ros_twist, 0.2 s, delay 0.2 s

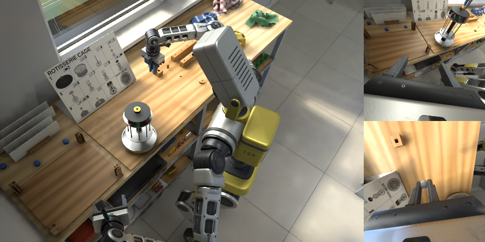R 514 -229 192, 0 0 -100, -97 25 -1, 17. L 312 460 252, 53 -62 -57, -76 -65 0, 80. Base. Camera -10 722 1276, 20 -55 -81, -90 -42 7

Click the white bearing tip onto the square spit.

right_twist: {linear: {x: -0.065, y: 0.209, z: 0.098}, angular: {x: 0.00, y: 0.00, z: 0.00}}
right_gripper: {position: 0.000}
left_twist: {linear: {x: 0.000, y: 0.000, z: 0.000}, angular: {x: 0.00, y: 0.00, z: 0.00}}
left_gripper: {position: 0.080}
cmd_vel: {linear: {x: 0.000, y: 0.000}, angular: {z: 0.00}}
